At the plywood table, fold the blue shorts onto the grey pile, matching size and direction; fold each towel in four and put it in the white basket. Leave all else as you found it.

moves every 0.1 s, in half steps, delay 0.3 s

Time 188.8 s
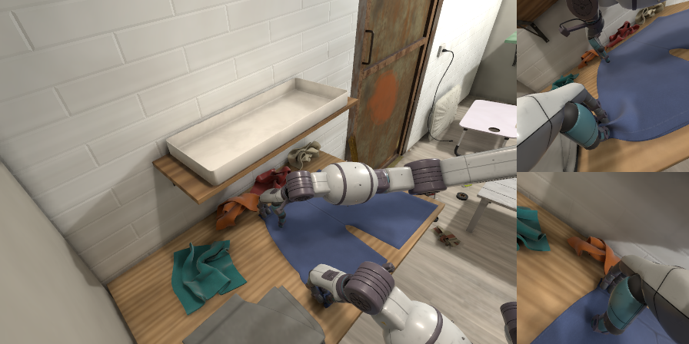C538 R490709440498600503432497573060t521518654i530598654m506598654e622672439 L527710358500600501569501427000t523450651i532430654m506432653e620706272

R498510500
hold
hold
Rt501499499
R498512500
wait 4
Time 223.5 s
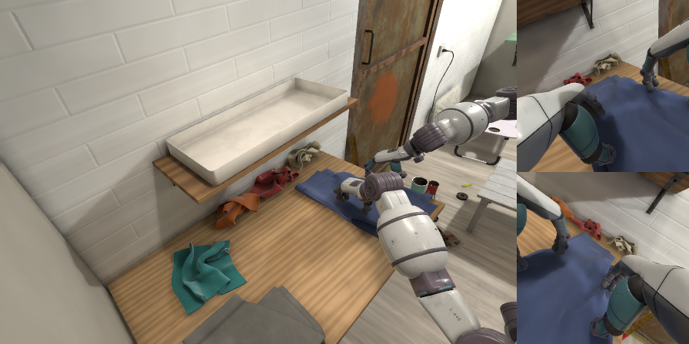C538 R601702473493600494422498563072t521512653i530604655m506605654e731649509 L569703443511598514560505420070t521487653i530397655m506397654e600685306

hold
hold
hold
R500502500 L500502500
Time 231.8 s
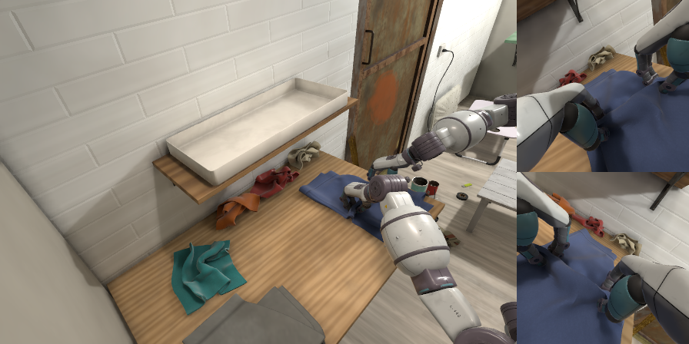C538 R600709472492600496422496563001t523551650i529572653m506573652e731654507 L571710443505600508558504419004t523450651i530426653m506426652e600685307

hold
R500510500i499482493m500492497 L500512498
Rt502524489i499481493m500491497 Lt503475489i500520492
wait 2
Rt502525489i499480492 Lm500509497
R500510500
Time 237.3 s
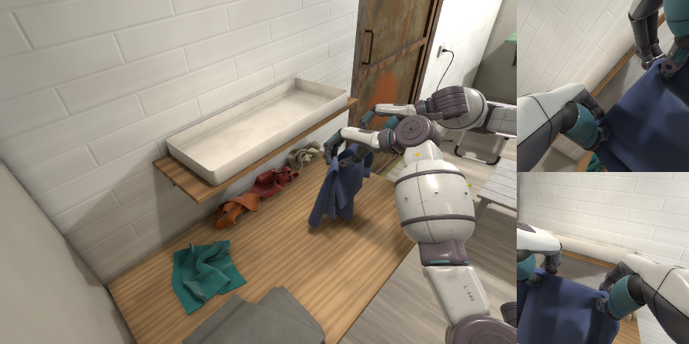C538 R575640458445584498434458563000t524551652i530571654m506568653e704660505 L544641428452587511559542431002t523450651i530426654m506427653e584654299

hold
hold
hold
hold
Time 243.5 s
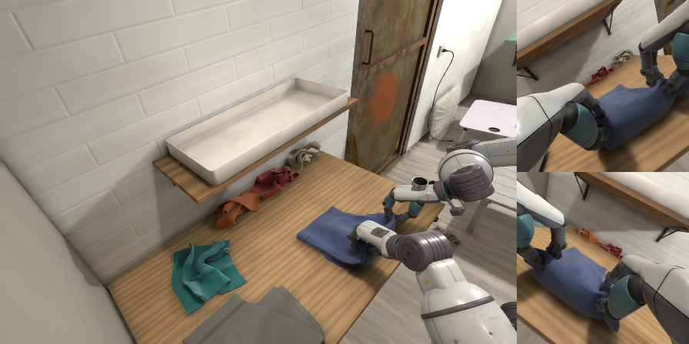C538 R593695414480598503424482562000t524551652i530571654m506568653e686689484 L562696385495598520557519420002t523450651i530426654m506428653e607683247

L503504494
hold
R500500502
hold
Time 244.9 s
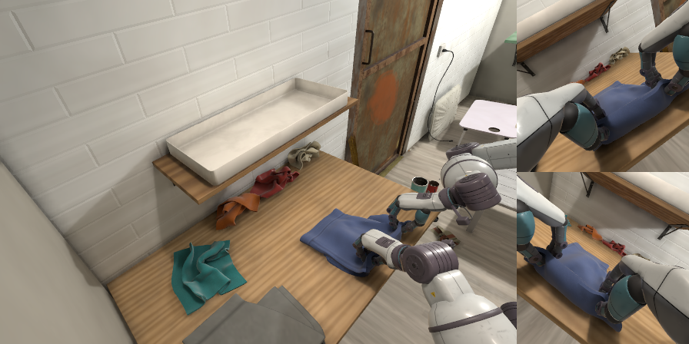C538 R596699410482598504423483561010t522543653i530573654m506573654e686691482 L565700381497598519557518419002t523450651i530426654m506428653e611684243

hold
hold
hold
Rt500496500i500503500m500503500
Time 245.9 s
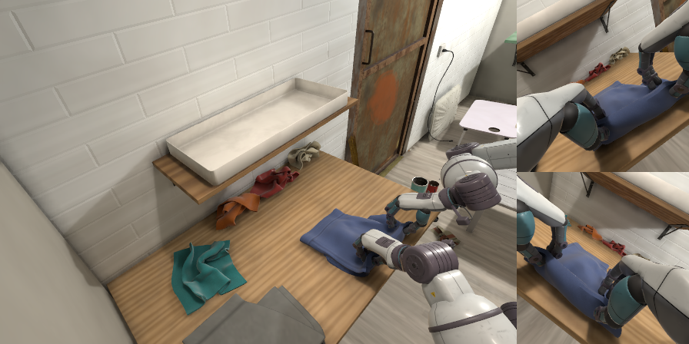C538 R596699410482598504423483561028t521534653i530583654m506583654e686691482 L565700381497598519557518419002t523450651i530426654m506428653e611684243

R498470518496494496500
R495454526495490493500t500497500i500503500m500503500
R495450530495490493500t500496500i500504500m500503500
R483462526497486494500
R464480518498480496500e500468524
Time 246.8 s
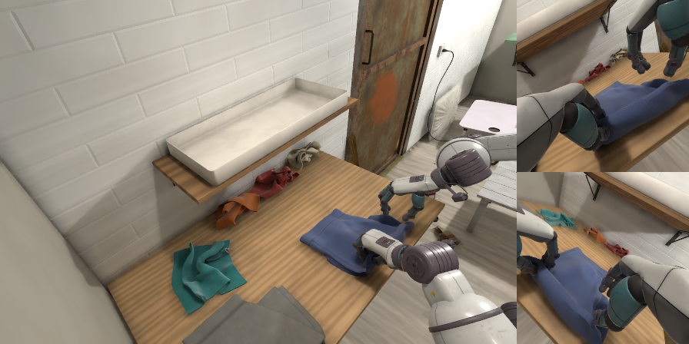C538 R592689417487599499415490552040t521528653i530588654m505588654e686683489 L565700381497598519557518420002t523450651i530426654m506428653e611684243

R436500513500470498500t500499500m500501500
R434500513498468498500
R432500513498468498500t500499500i500501500m500501500
R432502513500468498500
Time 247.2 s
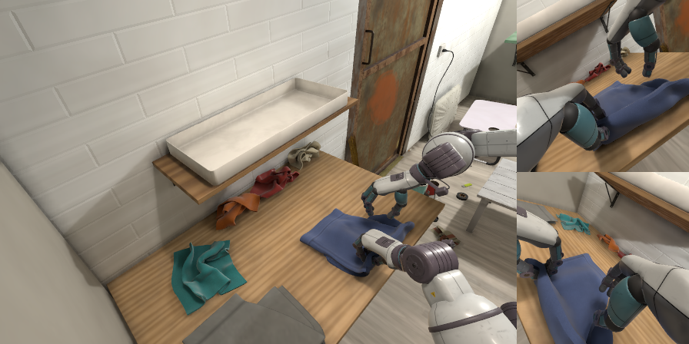C538 R580689419491600497406492534041t521527653i530589654m505589654e684678491 L565700381497598519557518419002t523450651i530426654m506428653e611684243

R430502513500468498500t501498500
R430502513500468498500
R429504507500468500500
R430508493502468500500
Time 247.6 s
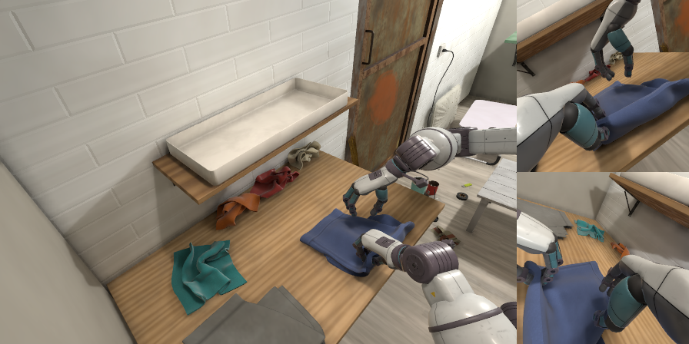C538 R565689422495600495400496509043t521526653i530590655m505590654e677675491 L565700381497598519557518419002t523450651i530426654m506428653e611684243

R431514483502468500500
R432516479502468500500e446494474
R434514481504468500500
R435514483504470500500
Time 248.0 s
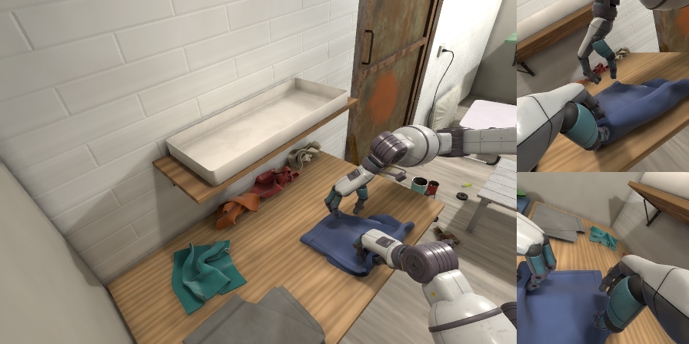C538 R552689423498600495401497488045t522525653i530590655m505590654e670674488 L565700381497598519557518419002t523450651i530426654m506428653e610684243

R438514481502470502500
R440514482502472502500
R442512482504474500500
R443512484504474500500
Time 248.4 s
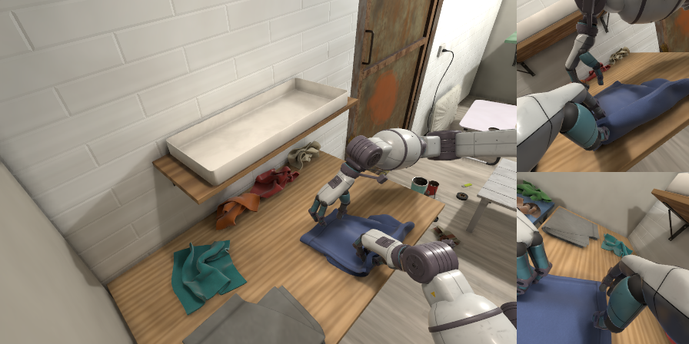C538 R538692419499600497406499466045t522525653i530590655m505590654e658672482 L565700381497598519557518419002t523450651i530426654m506428653e610684243

R447512484502474500500
R451516485502476500500
R461526486502480500500
R473542489502486502500
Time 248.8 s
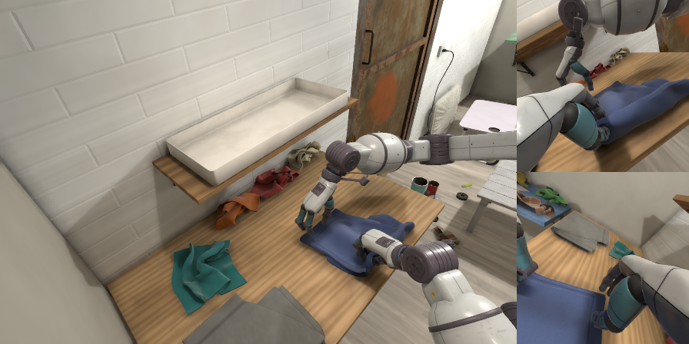C538 R526695415500600499415500447045t522525653i530590655m505590654e647670474 L565700381497598519557518419002t523450651i530426654m506428653e610684243

R486540495500492502500
R496522498
hold
hold
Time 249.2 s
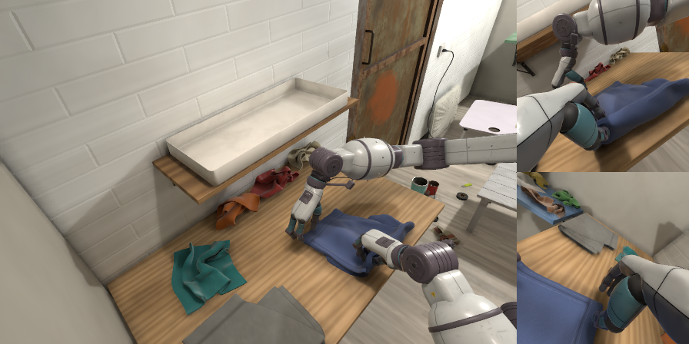C538 R518700412500600500424500435045t522525653i530590655m505590654e639670467 L565700381497598519557518420002t523450651i530426654m506428653e610684243

hold
R500506498t500501500
R502512496502498498500i500499500
R504516496t500503500i500498500m500499500
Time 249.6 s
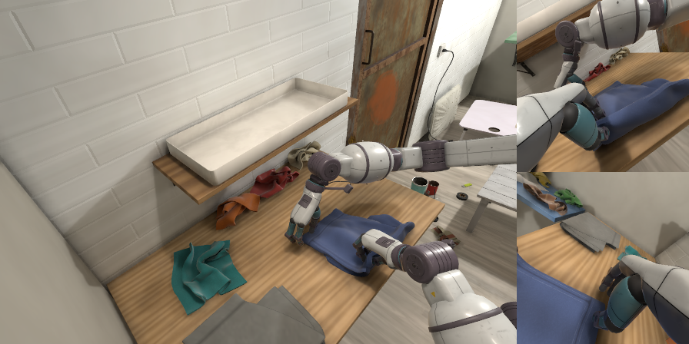C538 R517703412500600500425500434045t522525653i530590655m505590654e639671466 L565700381497598519557518419002t523450651i530426654m506428653e610684243

R504514496t500501500i500499500
R504514498500500498500t500502500i500499500
R504512498t499500500
R502508498
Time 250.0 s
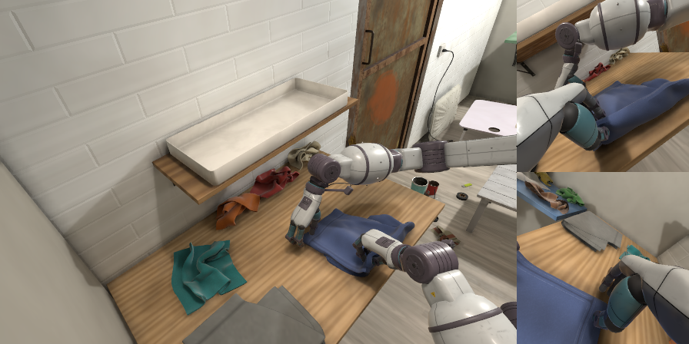C538 R518705411500600501425501434043t522526653i530589655m505590654e639672466 L565700381497598519557518420002t523450651i530426654m506428653e611684243

R502504498502500500500t500499500i500501500
hold
hold
hold
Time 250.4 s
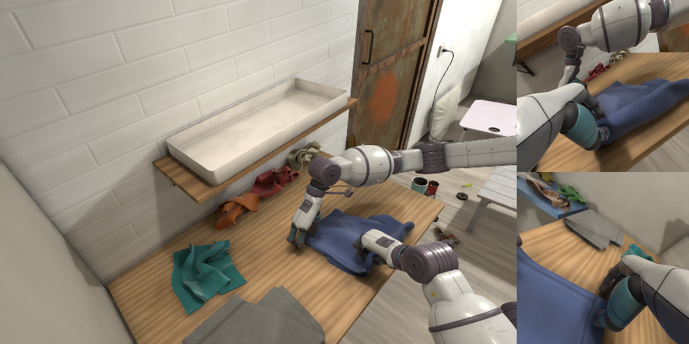C538 R518707411501600501425502434041t521527653i530589654m505589654e640673465 L565700381497598519557518419002t523450651i530426654m506428653e611684243

R500502502
R500506500
R500506500
R500506500
R500506500
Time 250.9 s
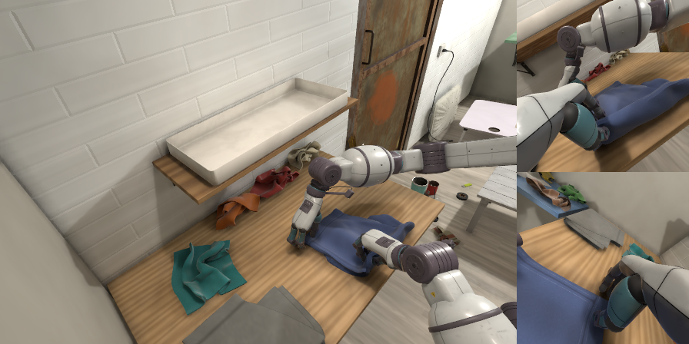C538 R518708411501600502425502434042t521527653i530590655m505589654e640673465 L565700381497598519557518419002t523450651i530426654m506428653e611684243

R500506500
R500506500t500500501
hold
R500508500
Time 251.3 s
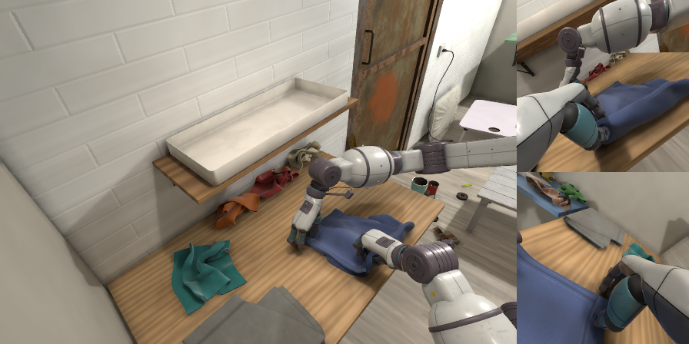C538 R518708411501600502425502434042t521527653i530590655m505589654e640673465 L565700381497598519557518419002t523450651i530426654m506428653e611684243

hold
Rt500499500
Rt500502500i500499500m500498500
Rt500503500m500499500
Rt501509498i500496499m500498499
Rt500503500i500498500m500497500
Rt500503499m500499500
Rt501512498i500494499m500497499
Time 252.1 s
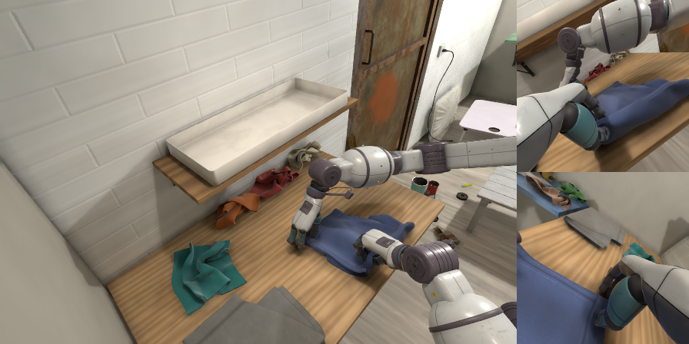C538 R519708411502600502425503434040t521528654i530589654m506588654e640673465 L565700381497598519557518419002t523450651i530426654m506428653e611684243

Rt500500501i500500501m500499500
Rt500501500i500499500
Rt500506499i500496499m500497500 Li499520492
Rt501512497i500490498m500494499
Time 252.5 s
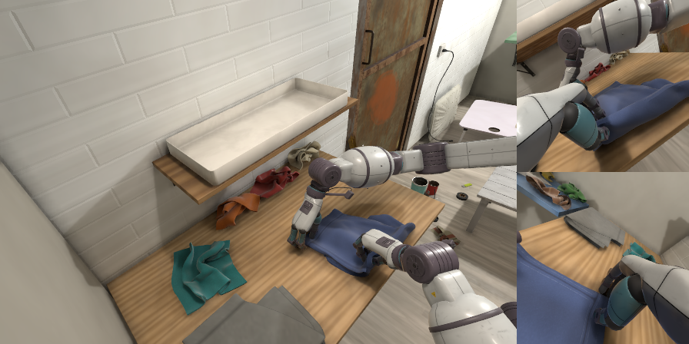C538 R519709411502600502425503434030t522534652i530584654m506585654e640673465 L565700381497598519557518420002t523450651i530426654m506428653e611684243

Rt501513497
R500508500t501516496i499490498m501494499
Rt501515496i499491498m501494499
hold
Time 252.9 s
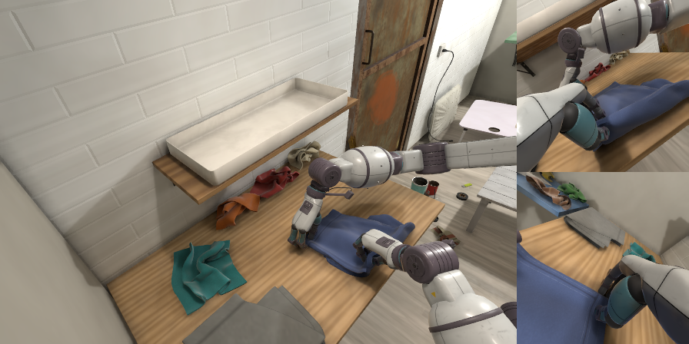C538 R519709411501600502425502434020t522540651i530579653m506581653e640673465 L565700381497598519557518419002t523450651i530426654m506428653e611684243

R500506500t501511497i500492498m500494499
R500508500t501510497
Rt501513496i500490497m500494499
Rt502515494i500488496m500494498
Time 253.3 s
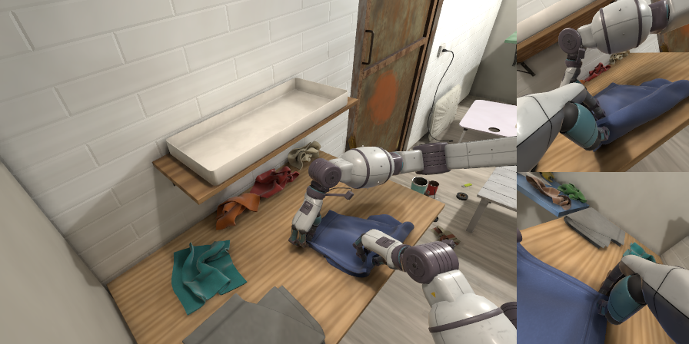C538 R518709411501600502425502434005t523549650i529573652m506576653e640673465 L565700381497598519557518420002t523450651i530426654m506428653e611684243

Rt502518493i500486495m500493498
Rt502521491i500484494m500493497
Rt502522491i499483494m500493497
R500508502i499483494m500492497
Rt503523490
Ri500482493
Rt503524490m501492497
hold
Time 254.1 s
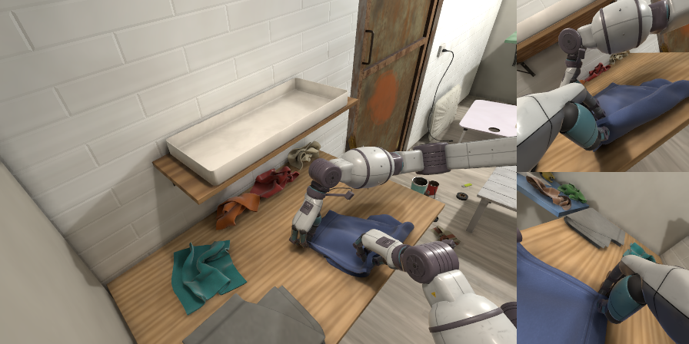C538 R519709411501600502425502433002t522550650i529572653m506572653e640673465 L565700381497598519557518420002t523450651i530426654m506428653e611684243

Rm501491497
Ri500481493
hold
Rt503525490
Ri498481492m500491496
Rt502526489m500490496
Ri498480492
Ri500480492
hold
R500506502 L500500500
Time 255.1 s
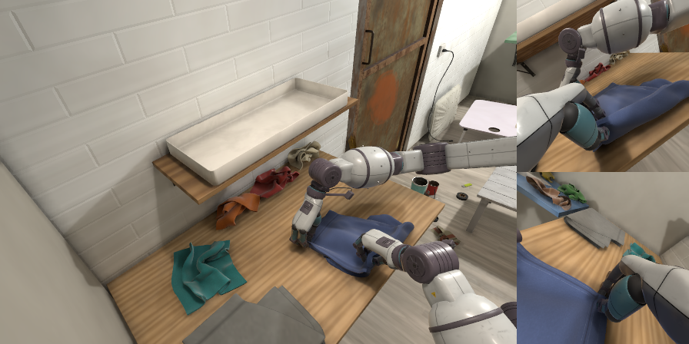C538 R519709411501600502425502433001t522550651i529572654m506571654e640673465 L565700381497598519557518420002t523450651i530426654m506428653e611684243

R502494504498504500500 L500490502498498502500
R503480508498506502500 L502478504
R505468511498506504500 L504472504498498504500
R507462509498506504500i499479492 L504470504498496504500
R507462507498508504500 L504470502496496504500
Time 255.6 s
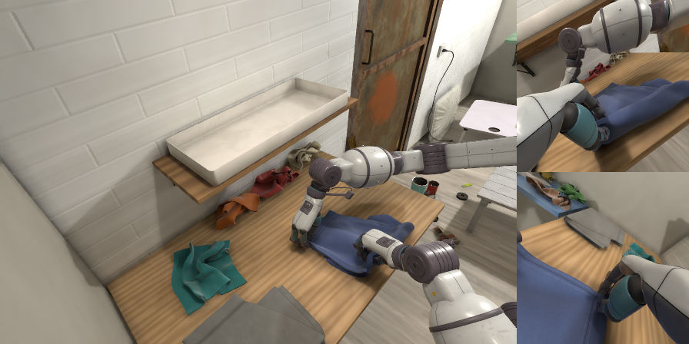C538 R519708411501600501425502434001t523550651i530572654m506571654e640673465 L565699381497598519557517420002t523450651i530426654m506428653e610684243

R505462509498508504500m501490496 L504470504496498504500
R505462511496506504500t503528488 L504470504498498504500
R505460509496506504500 L504470504498498504500
R507462509498508502500m500490495 L504470504496498504500
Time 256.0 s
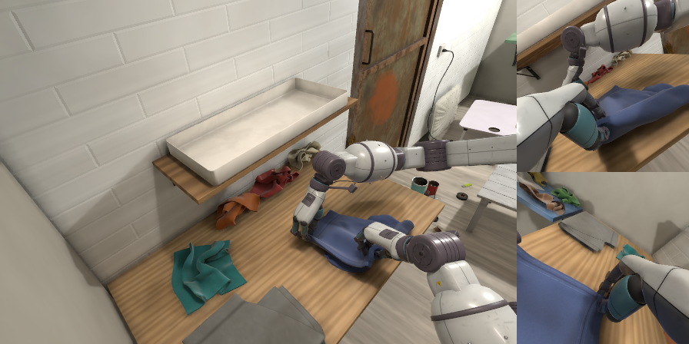C538 R520701413499600500422499438001t523550651i531571654m506570654e642672468 L566693382494598517558517421002t523450651i530426654m506428653e608682245

R507460509498508502500i497479491m500489495 L506468505496498504500
R507458511498508504500 L507468507498496504500
R509458513496508504500i498478491 L509468509495496506500
R511460513498506504500 L511470513495496506500
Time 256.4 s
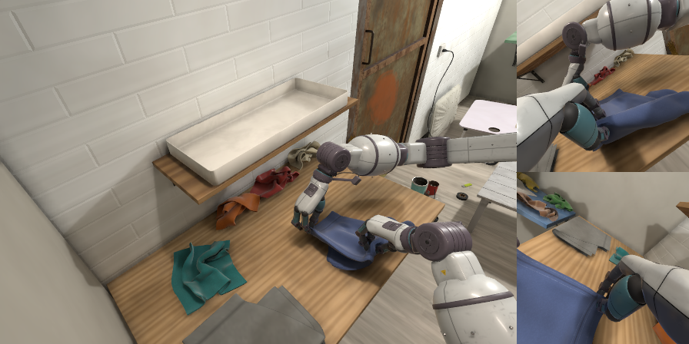C538 R521693415496600497418495442001t523550652i532571654m506570654e644671471 L566687382491598515559517421002t523450651i530426654m506428653e605680248

R512460515498506504500t504529487 L510468515495498508500
R514460518497508506500 L511468513495498508500
R514460520497508506500e518486524 L513468513493496507500
R516458518498508504500 L512466515495496508500
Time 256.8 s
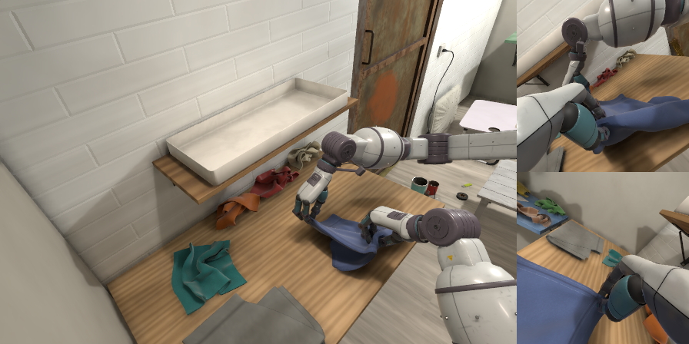C538 R523685417494600496416492447001t522549652i528571654m506569654e646669474 L567681384486598512561518423002t523450651i530426654m506428653e602677252

R516456520498508504500 L512466515495496510500e477478528
R514458520498508504500 L513466513495496510500
R514456520498508504500 L513466513493496507500
R516456520497508506500 L512466515493496507500
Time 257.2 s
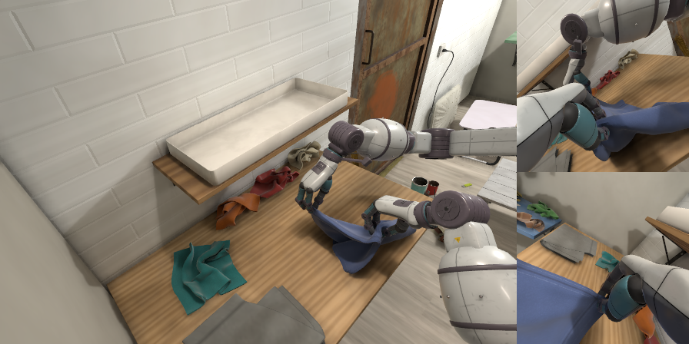C538 R525676421490599495413488452001t521549652i528571655m506569654e650666479 L570674387481598508562518423002t523450651i530427654m506428653e598675258

R516458518497508506500 L512466515495496508500
R516458520498508504500 L514466516495496508500
R514456520498508504500 L513466513495496510500
R514456520498508504500 L512466515495496510500
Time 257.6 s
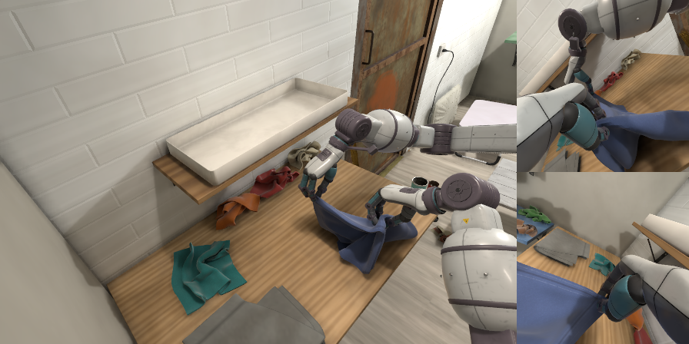C538 R528667425486599493411484457001t521550652i528571655m506569654e653664483 L572667390474597503563519424002t523450651i530427654m506428653e593670264

R516456520497508506500 L514468516493496507500
R518460520497506506500 L516470518493496507500
R520464522497506506500 L516472520495496508500
R520464524497506506500 L516472520495498506500
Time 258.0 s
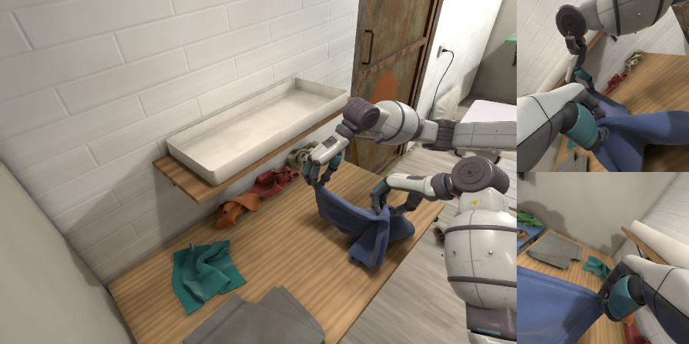C538 R531658429482598493409481463001t521550652i528571655m506570654e656662486 L574660392468595499564521426002t523450651i530427654m506428653e589666272

R522464524499506506500 L516472518495496506500e484470537
R520466522499504506500 L516474518495496506500
R520466522497504506500 L514474518495496508500
R520468520497504506500 L514474518495498508500
